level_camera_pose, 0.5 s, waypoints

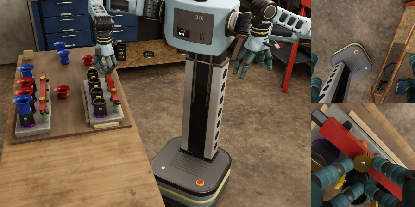R -225 721 1394, -3 100 -6, 87 0 -50, 20, tips 17 -18 131, 19 18 131, -19 7 127, -19 -6 127. L 354 569 1120, 0 100 0, -87 0 -50, 112, tips 19 66 131, 19 -66 131, -19 -66 131, -19 66 131. Base. Camera 1702, 0 54 84, 100 -1 0
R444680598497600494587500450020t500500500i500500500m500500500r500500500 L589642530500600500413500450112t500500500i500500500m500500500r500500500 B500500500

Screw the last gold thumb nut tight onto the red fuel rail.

R443678599499600497587500450037t501493500i500509500m500517503r500482503 L588642530500600500413500451112 B501500500
